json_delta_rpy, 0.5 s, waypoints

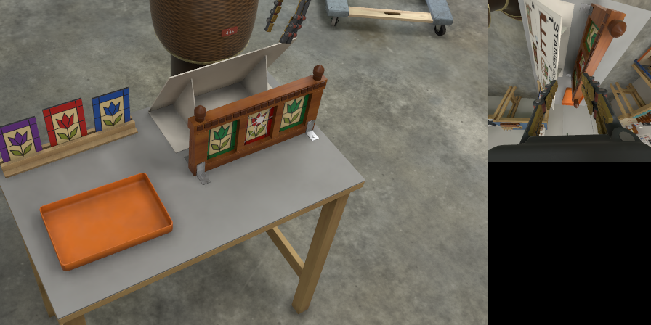R 527 -37 342, 12 -44 -89, 97 25 1, 54. Base. Camera 1642 -870 1354, -54 38 -75, 48 87 9

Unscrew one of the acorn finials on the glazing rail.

{"arm": {"position": {"x": 60.1, "y": 67.6, "z": -18.6}, "rotation": {"roll": 24.2, "pitch": -2.1, "yaw": -52.7}}, "base": {"forward": 0.0, "left": 0.1, "turn_left": 0.0}}
